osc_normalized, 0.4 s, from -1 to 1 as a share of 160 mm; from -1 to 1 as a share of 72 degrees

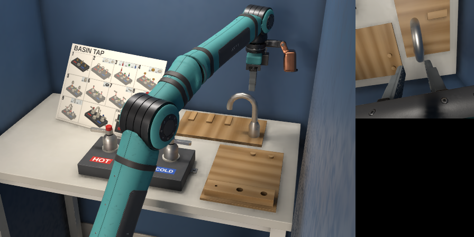R 854 -273 216, 0 0 -100, 100 10 0, 37. Camera -547 -460 837, 84 27 -47, 31 -95 0

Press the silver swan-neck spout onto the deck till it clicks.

[0.035, -0.047, -0.051, 0.004, 0.001, -0.015, 0.32]
